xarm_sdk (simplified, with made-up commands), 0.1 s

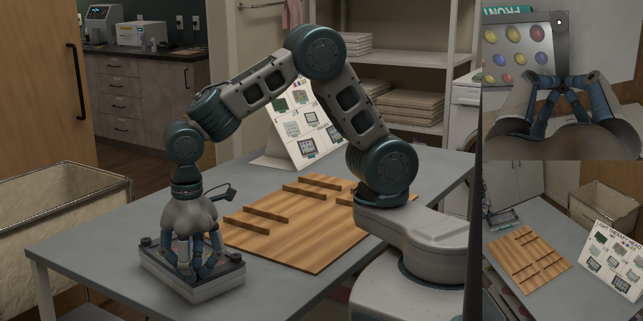R 456 248 72, 0 0 -100, -48 88 0, 19, tips 0 -19 156, 19 0 157, 0 19 157, -19 0 157. Base. Camera -276 959 634, 61 -73 -32, -78 -63 -5
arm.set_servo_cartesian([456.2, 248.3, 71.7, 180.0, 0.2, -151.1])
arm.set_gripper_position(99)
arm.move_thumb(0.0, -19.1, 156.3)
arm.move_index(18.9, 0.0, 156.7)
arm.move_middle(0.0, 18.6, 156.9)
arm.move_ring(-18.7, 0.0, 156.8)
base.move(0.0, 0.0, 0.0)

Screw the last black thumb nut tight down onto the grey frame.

arm.set_servo_cartesian([456.2, 248.2, 72.8, 180.0, 0.2, -182.1])
arm.set_gripper_position(22)
arm.move_thumb(0.0, -11.5, 152.6)
arm.move_index(6.2, 0.0, 149.8)
arm.move_middle(0.0, 4.8, 149.7)
arm.move_ring(-5.6, 0.0, 149.9)
